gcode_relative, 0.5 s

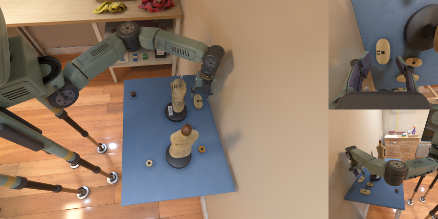R 797 -195 847, 0 1 -100, -87 50 1, 66. Base. Camera 395 -524 1518, 25 44 -86, 87 -49 1

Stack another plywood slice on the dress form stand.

G91 G1 X0.1 Y-1.7 Z-13.9
